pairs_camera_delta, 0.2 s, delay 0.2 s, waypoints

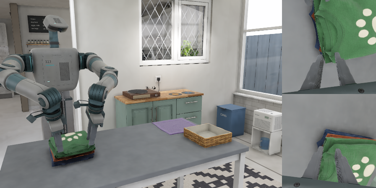R -372 239 1021, -4 86 51, -50 -46 73, 30. L -245 223 1090, -22 89 41, -43 -46 77, 30. Base. Camera 517, -1 -98 -19

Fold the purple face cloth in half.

R: position x=+0 y=-45 z=-11 rotation rx=-3.9 ry=+1.0 rz=-1.7 | L: position x=+0 y=-45 z=-10 rotation rx=-3.8 ry=-0.1 rz=-2.0 | base forward=+0 left=+0 turn_left=+0.0
